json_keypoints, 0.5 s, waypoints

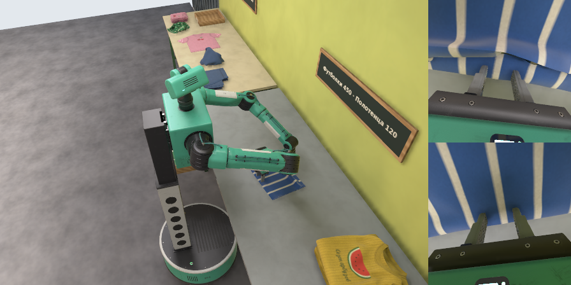R 446 -40 814, 0 0 -100, 17 -99 0, 46. L 642 -7 814, 1 0 -100, -18 98 0, 43. Base. Camera -40 -1236 2297, 13 73 -68, 97 -23 -6
{"right": {"points": [446.4, -39.6, 934.0, 440.3, -7.6, 813.9, 451.2, -72.7, 814.2]}, "left": {"points": [640.6, -6.5, 934.4, 636.0, 24.2, 814.3, 647.3, -37.4, 814.5]}, "base": [0.0, 0.0, 0.000]}

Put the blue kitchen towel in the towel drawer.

{"right": {"points": [446.2, -39.8, 931.2, 440.4, -10.4, 811.0, 450.4, -70.6, 811.3]}, "left": {"points": [640.6, -6.3, 930.4, 636.4, 21.6, 810.4, 646.6, -34.4, 810.5]}}
